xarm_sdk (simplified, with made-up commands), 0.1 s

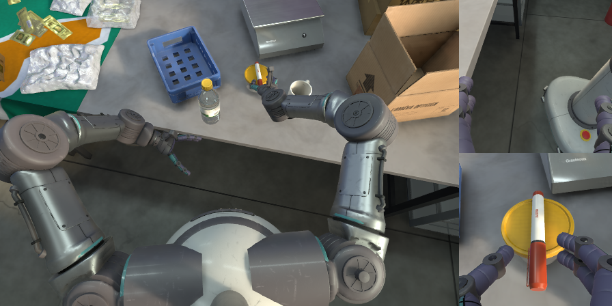R 529 -147 85, 86 5 -51, 7 -100 1, 31, tips 0 -22 96, 8 21 96, -8 21 97. L 307 69 85, -24 -78 -58, -95 30 -1, 83, tips 0 50 96, 8 -49 97, -8 -49 97. Camera 39 -5 697, 40 -4 -92, -9 -100 0
right.set_servo_cartesian([529.1, -147.3, 84.8, 178.8, -59.6, 4.8])
right.set_gripper_position(316)
right.move_thumb(0.0, -21.6, 96.4)
right.move_index(7.6, 20.6, 96.5)
right.move_middle(-7.6, 20.7, 96.8)
left.set_servo_cartesian([306.7, 68.7, 84.9, -179.3, -54.6, -108.2])
left.set_gripper_position(850)
left.move_thumb(0.0, 50.0, 96.0)
left.move_index(7.6, -49.4, 96.7)
left.move_middle(-7.6, -49.4, 96.7)

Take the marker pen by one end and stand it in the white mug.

right.set_servo_cartesian([512.3, -147.4, 82.3, 179.1, -68.7, 3.1])
right.set_gripper_position(318)
right.move_thumb(0.0, -21.7, 96.3)
right.move_index(7.6, 21.2, 96.4)
right.move_middle(-7.6, 20.2, 96.7)
left.set_servo_cartesian([306.7, 68.6, 85.0, -179.3, -54.5, -108.2])
